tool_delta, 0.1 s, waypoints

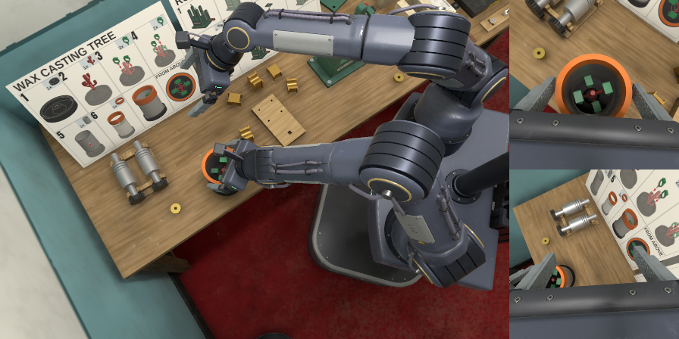R -157 777 406, -59 80 -12, -20 0 98, 110. L -100 943 274, -55 80 23, 38 0 93, 108. Base. Camera 1873, -2 96 27, 100 2 0

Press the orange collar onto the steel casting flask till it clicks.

R500501500 L499500500500499500502 B500499500
